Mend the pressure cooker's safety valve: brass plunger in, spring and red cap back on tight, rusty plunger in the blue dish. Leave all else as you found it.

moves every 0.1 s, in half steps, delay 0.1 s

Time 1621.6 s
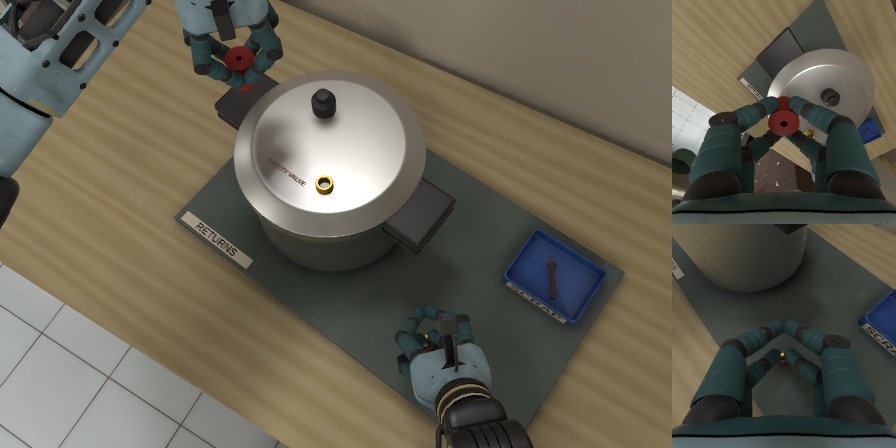C566 R519684297484567573598500522000t519494631i519507630m481507631r481489631e538644180 L467630356500600500598500521008t519512630i519487630m481494631r481508630e421593297

Ri500497499 Li504512495m503508497r503495498
Li504512495m503508497r503495498
R498492498 Li504512495m503508496r503495498
R498478498m500494497 Li504512495m503508496r503495498
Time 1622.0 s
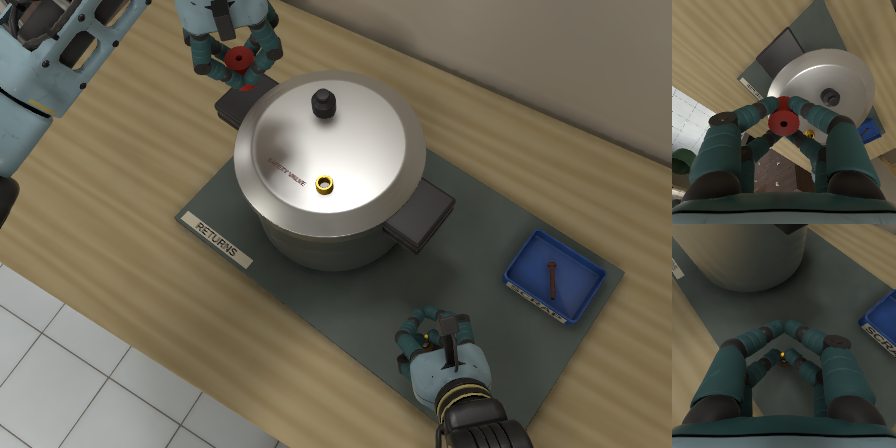C566 R519684297484567572598500522000t519494630i519507631m481508632r481489631e538644180 L467630356500600500598500521008t519512630i519487630m481494631r481508630e421593297

R500458500 Li504512495m503508496r503495498
R498440500 Li504512495m503508496r503495498
R495422506500498500500 Li504512495m503508496r503495498
R487406513500494500500 Li504512495m503508497r503495498
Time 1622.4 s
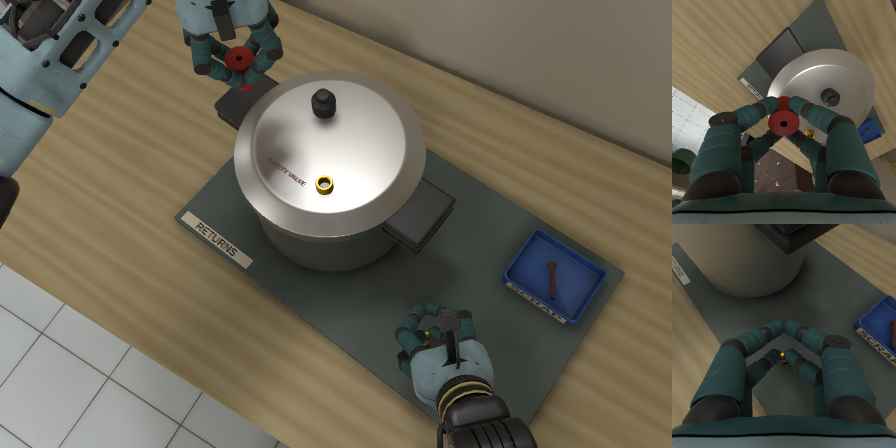C566 R518677297484567573598500522000t519494630i519507631m481507631r481489631e540643181 L467630356500600500598500521008t519512630i519487630m481494631r481508630e421593297

R478388522500490500500 Li504512495m502508497r503495498
R471376529500488502500 Li504512495m502508497r503495498
R468368535500488502500e507470573 Li504512495m502508496r503495498
R468362535500488500500e504464579 Li504512495m503508496r503495498
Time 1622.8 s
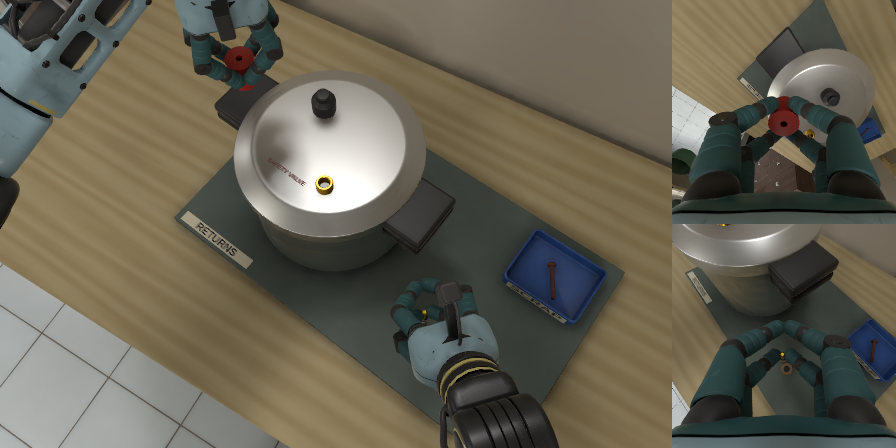C566 R515660301480567572596500527000t519494630i519507631m481507631r481489631e543639190 L467630356500600500598500521008t519512630i519487630m481494631r481508630e421593297

R464364539500486500500e500458586 Li504512495m503508496r503495498
R457368546500484500500e495450594 Li504512495m503508496r503495498
R446392557500480500500e480448601 Li504512495m503508496r503495498
R428430575500478500500 Li504512495m503508496r503495498
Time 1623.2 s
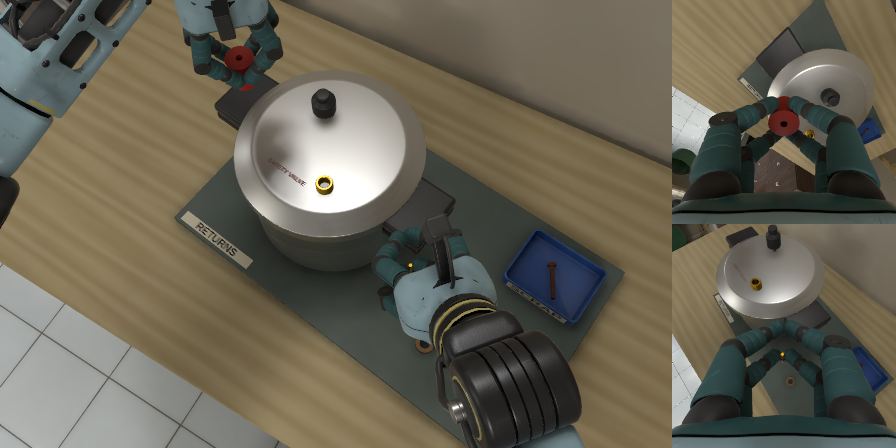C566 R509638308475567570594500534000t519494630i519507631m481507631r481489631e542631204 L467630356500600500598500521008t519512630i519487630m481494631r481508630e421593297

R415470586502476500500 Li504512495m503508497r503495498
R413504590502478500500 Li504512495m503508497r503495498
R422524581502482500500 Li504512495m502508496r503495498
R444530563502488500500 Li504512495m503508496r503495498
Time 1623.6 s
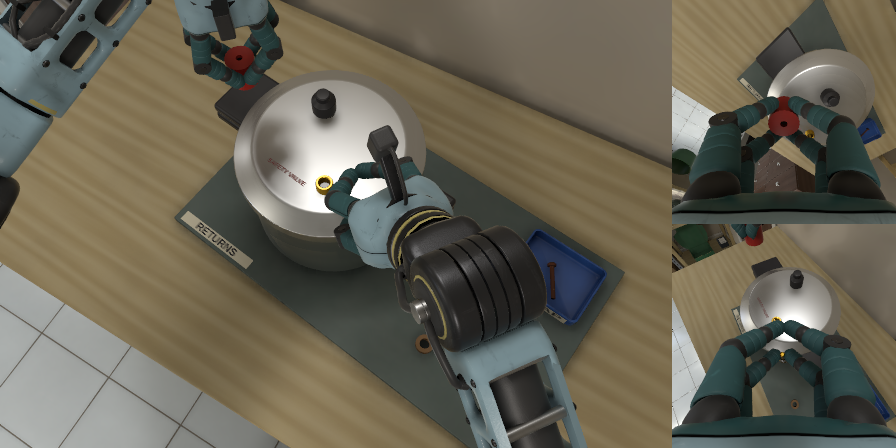C566 R496633322466567565589500546000t519494630i519507631m481507631r481489631e534625219 L467630356500600500598500521008t519512630i519487630m481494631r481508630e421593297

R466526541 Li504512495m503508496r503495498
Li504512495m503508496r503495498
R495508506 Li504512495m503508496r503495498
Li504512495m503508497r503495498
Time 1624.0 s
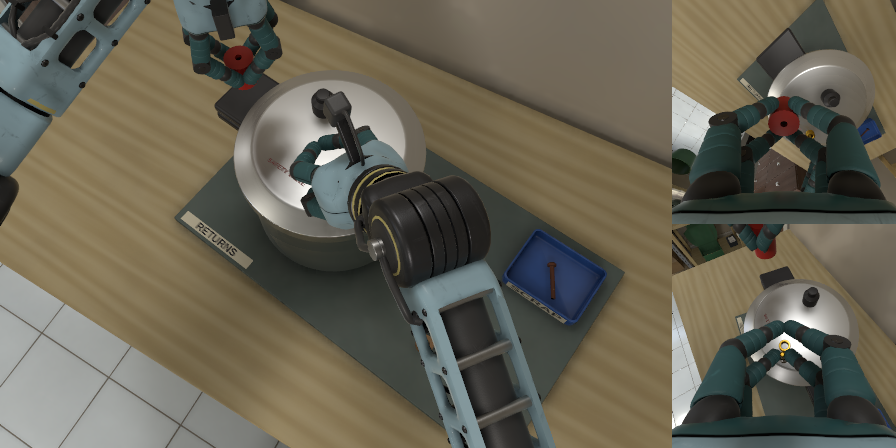C566 R490637329463567564587500550000t519494630i519507631m481507631r481489631e529623223 L467630356500600500598500521008t519512630i519487630m481494631r481508630e421593297

Li504512495m502508497r503495498
Li504512495m502508497r503495498
Li504512495m502508496r503495498
Li504512495m503508496r503495498
Li504512495m503508496r503495498
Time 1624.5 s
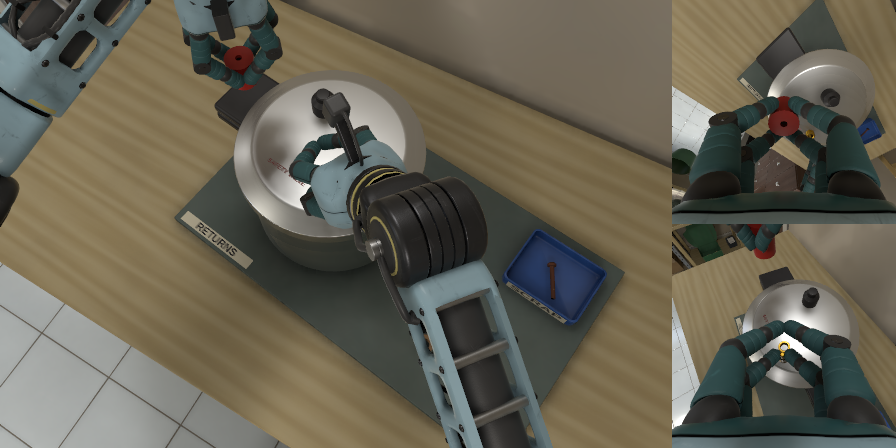C566 R490638329463567565587500549000t519494630i519507631m481507631r481489631e529623223 L467630356500600500598500521008t519512630i519487630m481494631r481508630e421593297

R502498496 Li504512495m503508496r503495498
Li504512495m503508496r503495498
Li504512495m503508496r503495498
Li504512495m503508496r503495498
Li504512495m503508497r503495498
Li504512495m502508497r503495498
Li504512495m502508497r503495498
R496500504 Li504512495m502508496r503495498
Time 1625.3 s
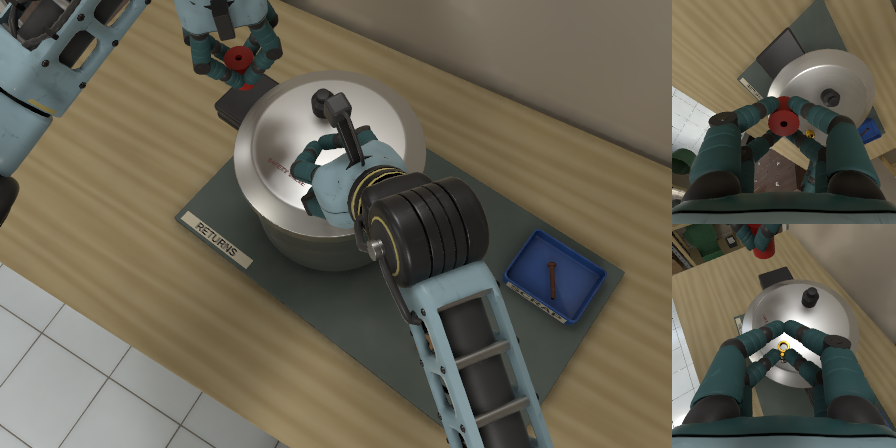C566 R490638329463567565587500549000t519494630i519507631m481507631r481489631e530623223 L467630356500600500598500521008t519512630i519487630m481494631r481508630e421593297

R491500513 Li504512495m503508496r503495498
R486502521 Li504512495m503508496r503495498
R486502523 Li504512495m503508496r503495498
R488504519 Li504512495m503508496r503495498
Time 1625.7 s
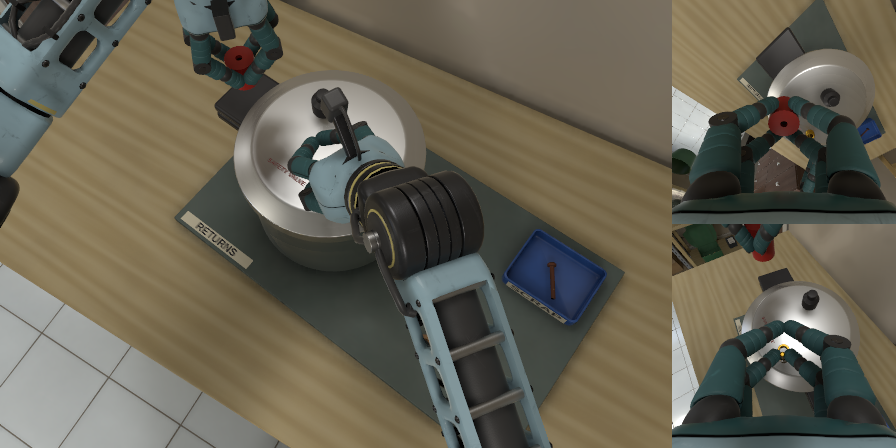C566 R489638332463567564587500549000t519494630i519507631m481507631r481489631e527621225 L467630356500600500598500521008t519512630i519487630m481494631r481508630e421593297

R493504511 Li504512495m503508496r503495498
R498504504 Li504512495m503508497r503495498
R498504500 Li504512495m503508497r503495498
R500506498 Li504512495m502508497r503495498
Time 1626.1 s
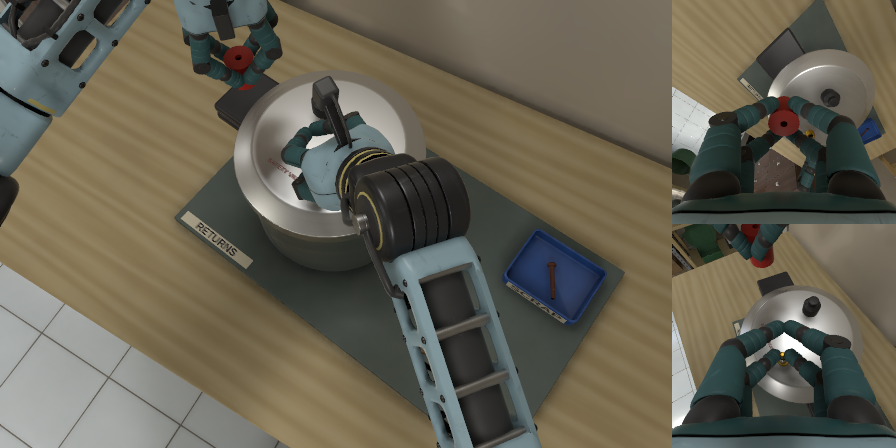C566 R488639335463567564587500549000t519494630i519507631m481507631r481489631e526620226 L467630356500600500598500521008t519512630i519487630m481494631r481508630e421593297

R500510496 Li504512495m503508496r503495498
R500512496 Li504512495m503508496r503495498
R500512496 Li504512495m503508496r503495498
R500510496 Li504512495m503508496r503495498
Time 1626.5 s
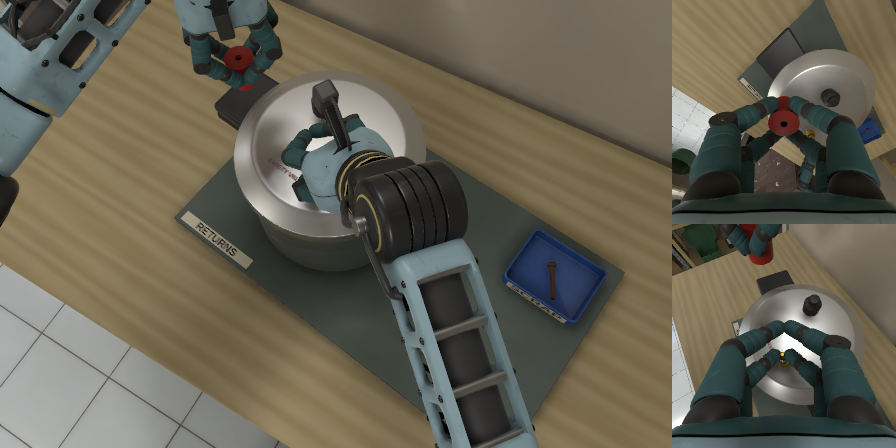C566 R488641335463567565587500549000t519494630i519507631m481507631r481489631e525621226 L467630356500600500598500521008t519512630i519487630m481494631r481508630e421593297

R500508496 Li504512495m503508496r503495498
R500508496e490506501 Li504512495m503508496r503495498
R500508496 Li504512495m503508496r503495498
R500506496t500499500i500500499m500497498r500503498 Li504512495m503508497r503495498
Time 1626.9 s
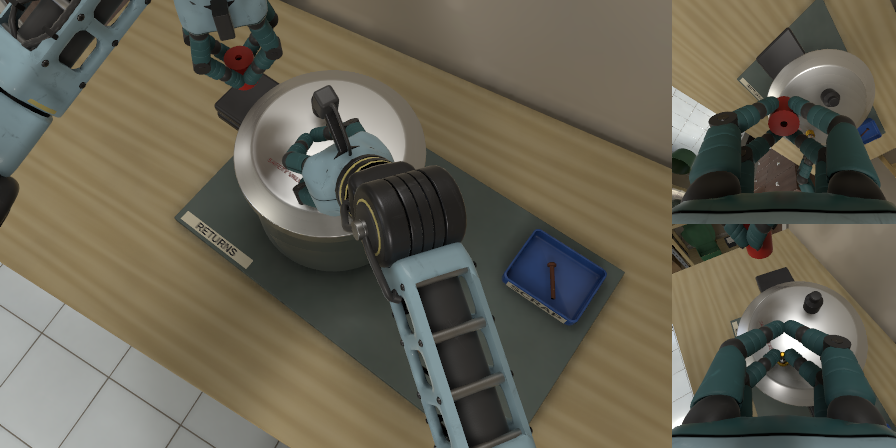C566 R488642335463567565587500549000t519494630i519507631m481507631r481489631e525622226 L467630356500600500598500521008t519512630i519487630m481494631r481508630e421593297

Rt500493500i500506500m500504499r500498499 Li504512495m503508497r503495498
Rt500489501i500510501m500509500r500494500 Li504512495m502508497r503495498
R500500496i500510501m500510500r500493500 Li504512495m503508496r503495498
Li504512495m503508496r503495498
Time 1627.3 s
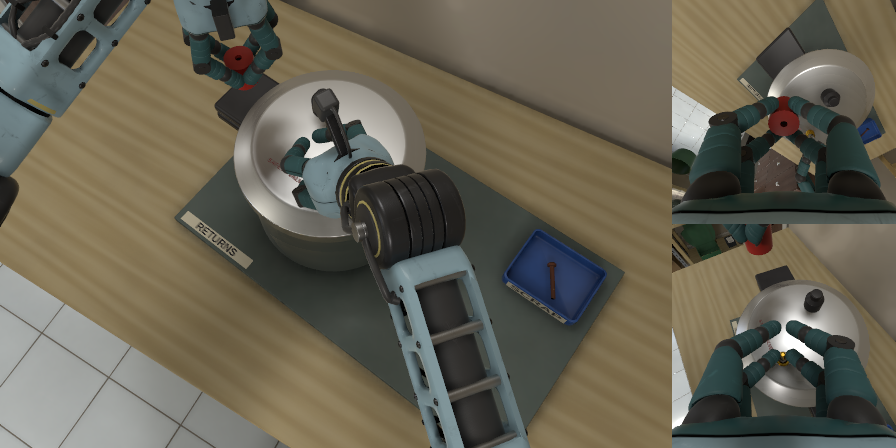C566 R488643335463567565587500549011t519486631i519513631m481513631r481486631e524622225 L467630356500600500598500521008t519512630i519487630m481494631r481508630e421593297

Rt500498500 Li504512495m503508496r503495498
Rm500501500r500499500 Li504512495m503508496r503495498
Li504512495m503508496r503495498
Li504512495m503508496r503495498
Li504512495m503508496r503495498
Li504512495m503508497r503495498
Li504512495m503508497r503495498
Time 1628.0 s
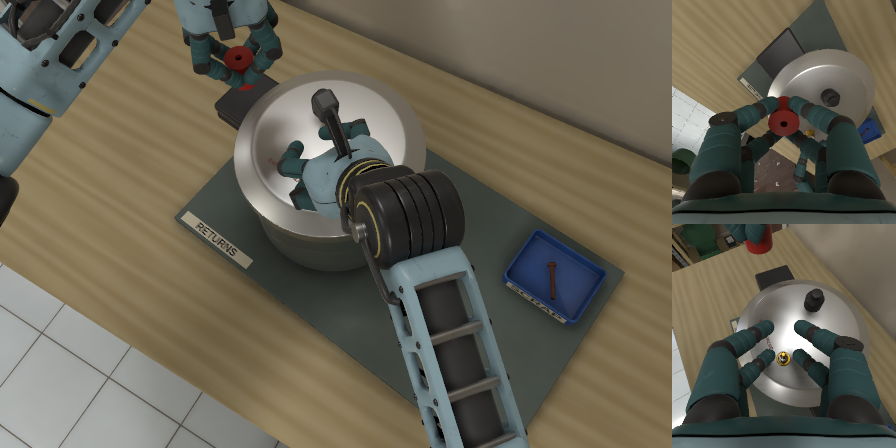C566 R488643335463567565587500549020t519482631i519518631m481518631r481482631e524623225 L467630356500600500598500521008t519512630i519487630m481494631r481508630e421593297

Li504512495m502508497r503495498
Li504512495m503508496r503495498
R503492492 Li504512495m503508496r503495498
R508482485 Li504512495m503508496r503495498
R517470470 L503498490i504512495m503508496r503495498
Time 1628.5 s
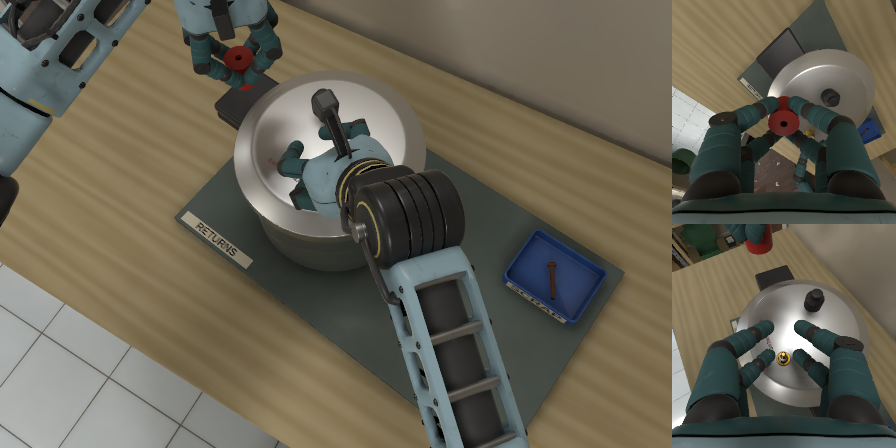C566 R488643334463567565587500549020t519482631i519518631m481518631r481482631e525623225 L467630356500600500598500521008t519512630i519487630m481494631r481508630e421593297

R529462451 L512500481i504512495m503508496r503495498
R541462426 L526502464i504512495m503508496r503495498e500510500
R556472403 L546506444i504512495m503508496r503495498
R563480386 L562510426i505513495m503509496r503494498
